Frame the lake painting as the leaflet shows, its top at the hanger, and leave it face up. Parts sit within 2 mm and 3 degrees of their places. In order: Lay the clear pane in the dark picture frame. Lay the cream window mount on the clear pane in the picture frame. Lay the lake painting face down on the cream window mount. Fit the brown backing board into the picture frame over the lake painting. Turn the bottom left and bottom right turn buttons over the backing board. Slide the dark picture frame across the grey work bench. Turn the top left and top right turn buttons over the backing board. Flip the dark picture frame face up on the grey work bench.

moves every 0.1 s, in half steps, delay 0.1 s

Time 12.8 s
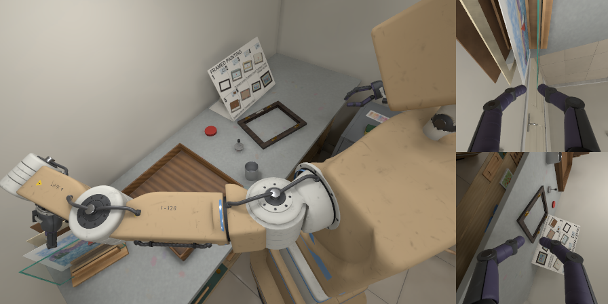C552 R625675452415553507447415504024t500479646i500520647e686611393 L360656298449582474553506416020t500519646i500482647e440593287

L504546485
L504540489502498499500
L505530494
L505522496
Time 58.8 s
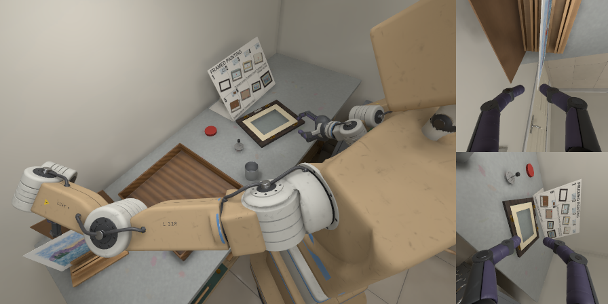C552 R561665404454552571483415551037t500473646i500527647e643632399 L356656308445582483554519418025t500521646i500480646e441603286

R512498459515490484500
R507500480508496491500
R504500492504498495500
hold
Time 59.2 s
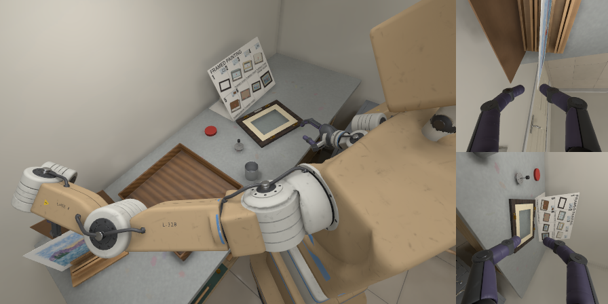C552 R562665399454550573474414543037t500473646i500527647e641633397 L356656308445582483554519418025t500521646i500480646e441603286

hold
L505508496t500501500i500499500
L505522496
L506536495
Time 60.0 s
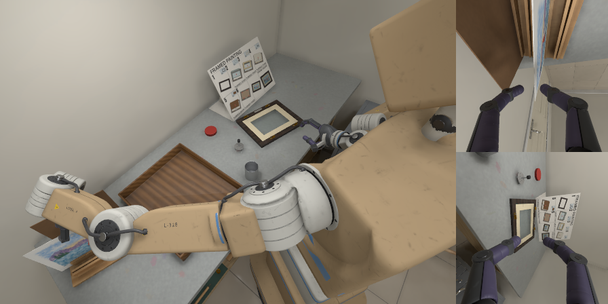C552 R562665399454551573473414543037t500473646i500527647e640634397 L357666307445582483553519417027t500522646i500478647e441607285

L506518498
L505518496
L505516496
L506512495
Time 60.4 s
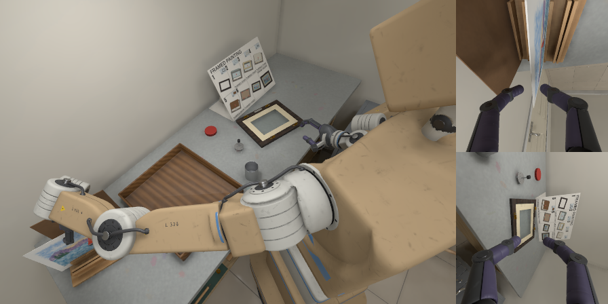C552 R562665399454551573473414543037t500473646i500527647e640634397 L357671307445582483553519417027t500522646i500478647e442609286

L506508498
L504504499
hold
hold
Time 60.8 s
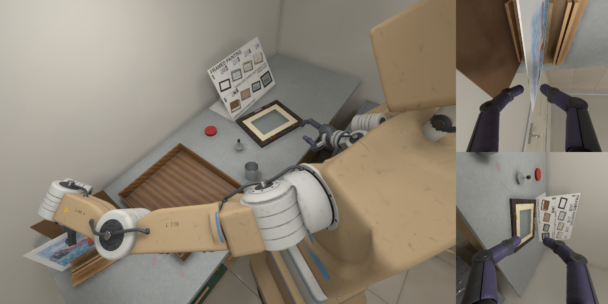C552 R562665399454551573473414543037t500473646i500527647e640634397 L357673307445582483553519417027t500522646i500478647e442610286

hold
hold
hold
L506494498
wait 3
Rt500504500i500495500 Lt500496500i500505500
hold
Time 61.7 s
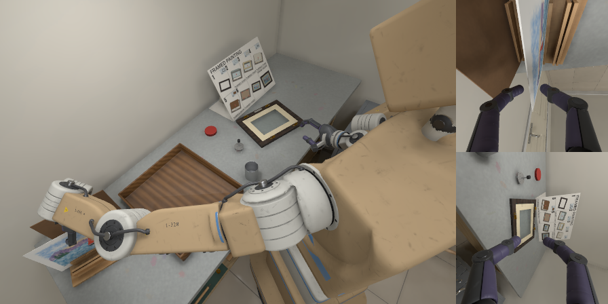C552 R562665399454551573473414543037t500473646i500527647e640634397 L357673307445582483553519417027t500522646i500478647e442610286

Rt500504500i500495500 Lt500496500i500505500
Rt500500501i500499500 Lt500496500i500505500
Rt500506498i500491497 Lt500496500i500505500
Rt500502500i500499500 Lt500496500i500505500
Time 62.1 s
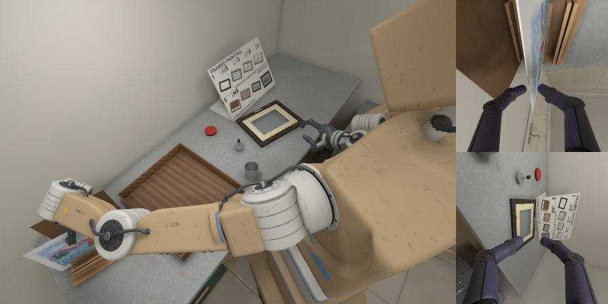C552 R562665399454551573473414543028t500477646i500522646e640634397 L357673307445582483553519417017t500517646i500483647e442610286

Rt500506499i500491498 Lt500496500i500505500
Rt500498501i500503501 Lt500496500i500505500
Rt500499501 Lt500496500i500505500
Lt500496500i500505500
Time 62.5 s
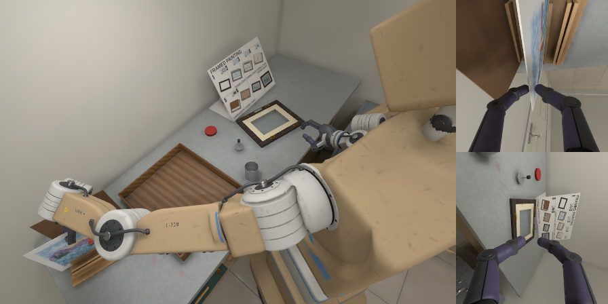C552 R562665399454551573473414543018t500481645i500516645e640634397 L357673307445582483553519417007t500512646i500489647e442610286

Ri500502501 Lt500496500i500505500
Lt500496500i500504500
R496504495497498500500 L505490496t500499500i500502499
R488514491493492498500 L504478499t500489494i500518490
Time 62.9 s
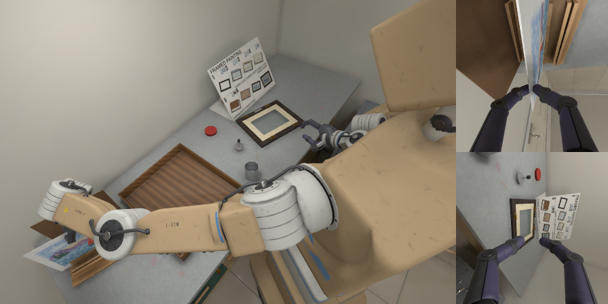C552 R562665399454551573473414543025t500479646i500520646e640634397 L357673307445582483553519417000t500508646i500493647e442610286

R474530482488484497500 L503458500499500498500t500478487i500533478
R458548474481476494500 L502438503496500498500t500471481i500541468
R443560467475468493500 L508424507492502496500t500473482
R435562459472460499500 L518422511488508494500
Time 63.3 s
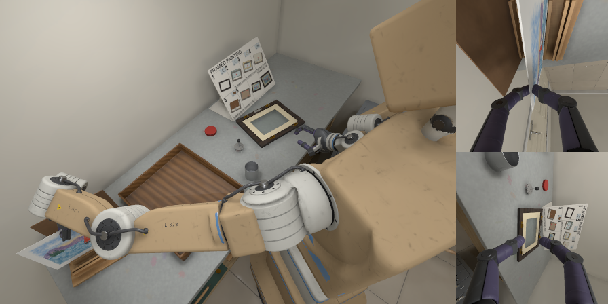C552 R554674395448560561464420548025t500479646i500520647e638634397 L357664307446582482553516417000t500506645i500495646e441605287

R428558454470454503500 L534434515489520496500
R429546458473452507500 L550464513496536498500
R427530459478450517500 L563484508500548500500e501492414
R430510463482448526500 L571494505503552500500e507456392
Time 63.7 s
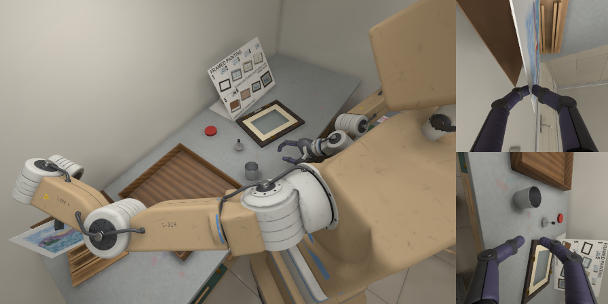C552 R540685386434567533451428549024t500479646i500520647e631622403 L363653311445582486540511409000t500506644i500495646e441603284

R436494471487448532500 L583498511504554499500e518396390
R443480480494452539500 L600502520508554497500e529354411
R455468486502456543500 L614508522511552492500e539362439
R466460491507458547500 L620510520516550491500e543396451
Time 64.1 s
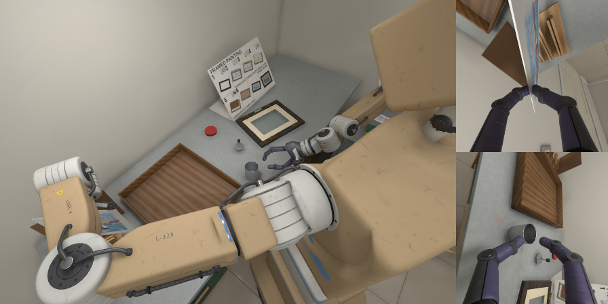C552 R523684378413549497453419536024t500479646i500520647e630623402 L381653315442581512498514401000t500506644i500495646e447576259

R479454496510462547500 L614506520518544491500
R490452497514466549500 L613504521522542489500
R500452500516470548500 L611502525523542488500
R510456503519474546500 L610502528528540487500
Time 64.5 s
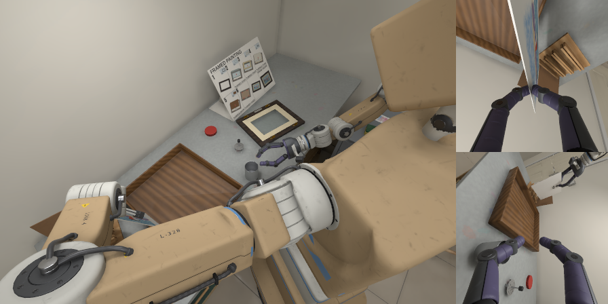C552 R519676377406523477472406521024t500479646i500520647e631626401 L402654321452580536473525407000t500506644i500495646e453567252

R515462504517478540500 L605502531528540484500
R518466501516482535500 L606504536531540482500
R516474501512488526500 L603504538533538478500
R512484499508492517500 L599504539534538472500
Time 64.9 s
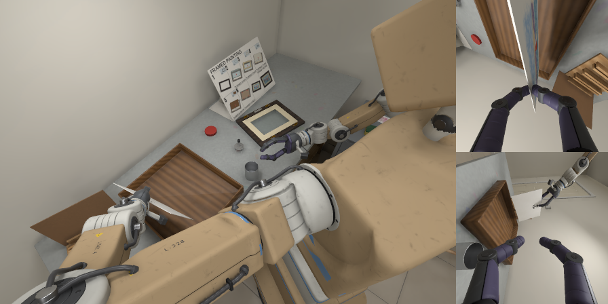C552 R521667377407499462498400506024t500479646i500520647e631631398 L424655328474574562452546425000t500506644i500495646e458566245

R509490498506496511500 L591504539535538469500
L585504541533536468500
L578504542533534463500
L574506542530532460500
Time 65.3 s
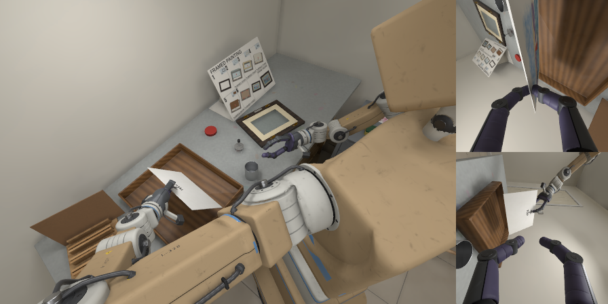C552 R523665377409493459507400502024t500479646i500520647e631632397 L444657338507559581448571452000t500506644i500495646e455573245

L565506541529528459500
L561506542528528457500
L553506541525526459500
L546504538520522463500
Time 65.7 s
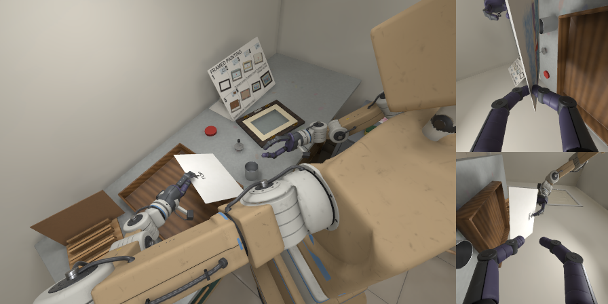C552 R523665377409493459507400502024t500479646i500520647e631632397 L458658347539533586466592480000t500506644i500495646e447588254

L541504532517518465500
R503496498 L535504527513514468500
L528502521511512474500
L522500516508508481500
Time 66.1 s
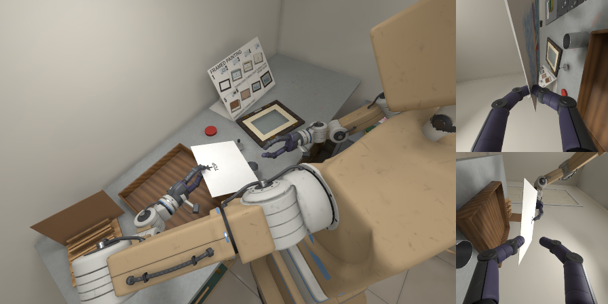C552 R523665377409493459507400502024t500479646i500520647e631632397 L468659355558507581492600497000t500506644i500495646e443606269

L517498510506504488500
L510498503504502495500
hold
hold
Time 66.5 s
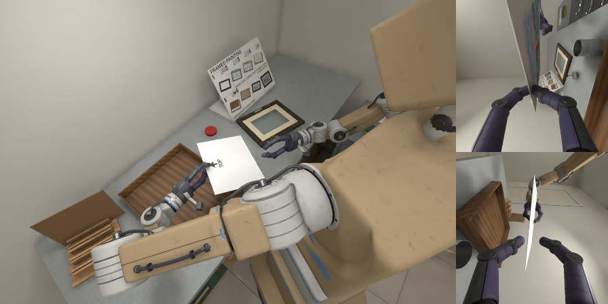C552 R523665377409493459507400502024t500479646i500520647e631632397 L470659357561500579500600500000t500506644i500495646e444610272

hold
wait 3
L503498500
hold
L502496499
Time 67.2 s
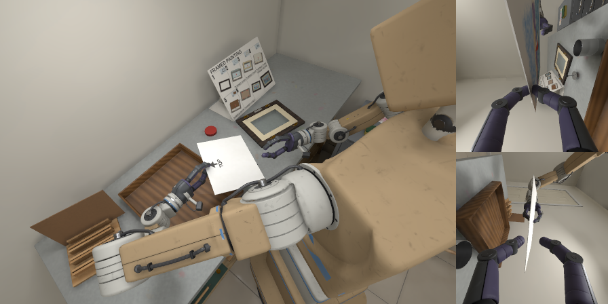C552 R523665377409493459507400502024t500479646i500520647e631632397 L470659357561500579500600500000t500506644i500495646e444611272

hold
R502498499
R492500496497498502500
R483502490492498506500
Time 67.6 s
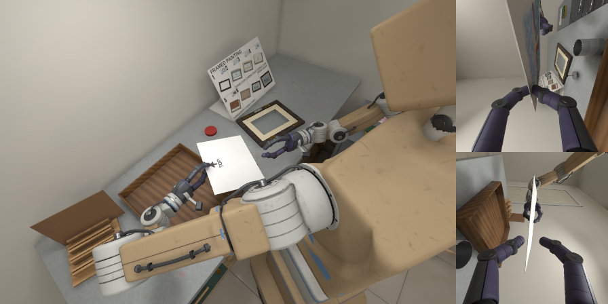C552 R522665377409493459507400502024t500479646i500520647e631632397 L470659357561500579500600500000t500506644i500495646e444611272

R473506487490498510500
R466508485490498510500
R468504487492498506500
R473498487495500504500
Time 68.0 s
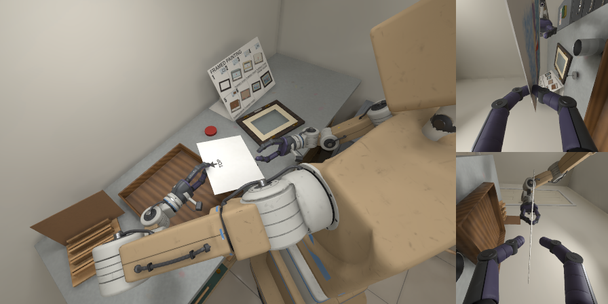C552 R516667374411485457513401510024t500479646i500520647e624639390 L470659357561500579500600500000t500506644i500495646e444611272

R477494490
R478494491
R482494493
R489494496
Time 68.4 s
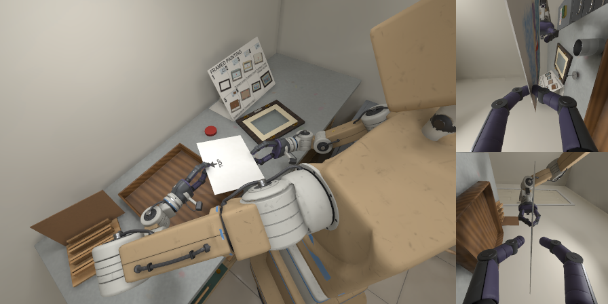C552 R510666372411483458514402511024t500479646i500520647e618641385 L470659357561500579500600500000t500506644i500495646e444611272

R496494495
R500496497
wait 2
Rt500505500i500495500
hold
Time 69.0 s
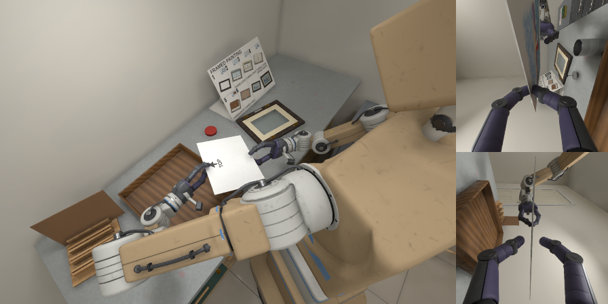C552 R509666372411483458513402511024t500479646i500520647e616641384 L470659357561500579500600500000t500506644i500495646e444611272

Rt500505500i500495500
Rt500505500i500495500
Rt500505500i500495500
Rt500505500i500495500
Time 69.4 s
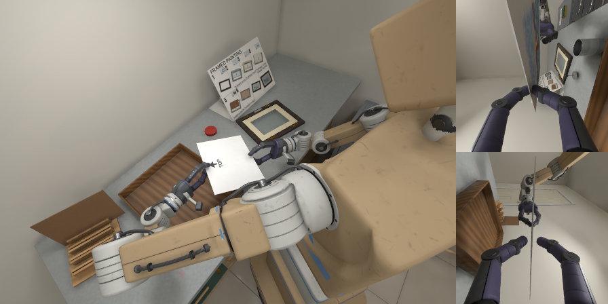C552 R509666372411483458513402511013t500485646i500515647e616641384 L470659357561500579500600500000t500506644i500495646e444611272

Rt500505500i500495500
Rt500505500i500495500
Rt500505500i500495500
Rt500504500i500495500
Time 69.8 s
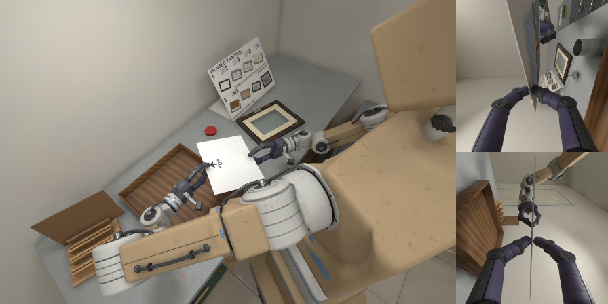C552 R509666372411483458513401511000t500492646i500509647e617641384 L470659357561500579500600500000t500506644i500495646e444611272

Rt500511495i500483492
Rt500521487i500468479
Rt500529479i500459467
Rt500528480i500460468
Rt500528481i500459469
L502498499t500486493i500523487
Ri500459468 L502502499t500499500i500501500
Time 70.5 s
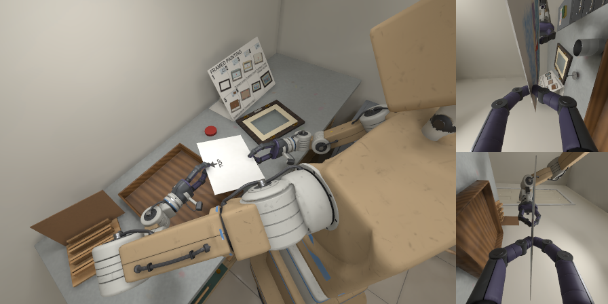C552 R509666372411483458514402511000t500495645i500506646e616641384 L470659357561500579500600500000t500506644i500495646e444611272

L500506497t500502500i500498500
L499508496t500504500i500496500
L487506492t500511499i500489499
L470500487t500515500i500485499
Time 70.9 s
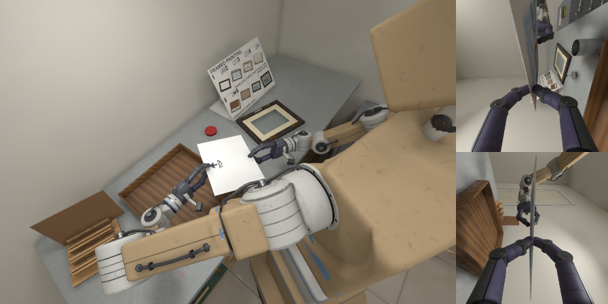C552 R509666372411483458513401511000t500495645i500506646e616641384 L469661357561500579500600500000t500509645i500492646e444612273

L452496483496496501500t500510501i500488500
R504496499500502500500 L441494481491490502500t500504501i500494501
R511498502503512500500 L428490481482480506500
R524502505506528501500 L416488480471466511500
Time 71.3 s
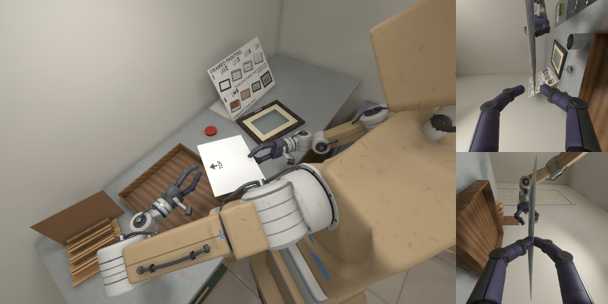C552 R509666372411484459513401511000t500495645i500506646e617641384 L459662354559503581499600497025t500521646i500479646e444613271

R536504511507544500500e550506517 L408486481464458515500
R544506515507552500500 L407488479459456515500
R551512525503554498500 L407488479459454515500
R562518536501556494500 L406488480458454517500
